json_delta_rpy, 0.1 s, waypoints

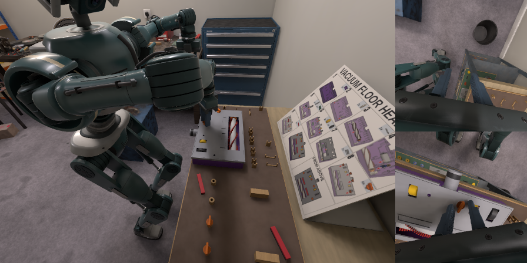R 370 24 72, 0 0 -100, -52 85 0, 28. L 260 346 165, 0 1 -100, 100 0 0, 40. Base. Camera 430 -528 507, -13 74 -66, 99 14 -4

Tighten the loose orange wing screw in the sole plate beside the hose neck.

{"right": {"position": {"x": 0.4, "y": -0.6, "z": 0.1}, "rotation": {"roll": 0.0, "pitch": -0.1, "yaw": 30.7}}, "left": {"position": {"x": 1.0, "y": -0.5, "z": 0.4}, "rotation": {"roll": -0.2, "pitch": 0.0, "yaw": 0.3}}, "base": {"forward": 0.1, "left": -0.1, "turn_left": 0.0}}
